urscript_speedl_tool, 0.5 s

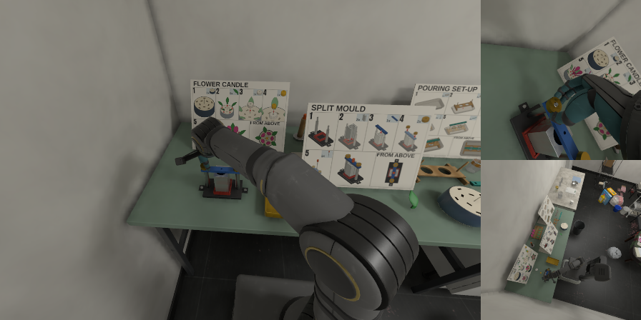R -116 424 421, 0 100 0, -34 -1 94, 25, tips 8 19 104, 20 58 105, 5 55 105. Base. Camera 553, 0 69 72, 100 0 0

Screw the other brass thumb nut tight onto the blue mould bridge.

speedl(in_tool([0.000, 0.000, -0.037, 0.00, 0.00, 0.00]), a=5)
rq_move(110)
set_thumb([0.006, -0.019, 0.000])
set_index([0.000, 0.019, 0.000])
set_middle([0.001, 0.029, 0.000])
set_base([0.000, 0.000, 0.000])
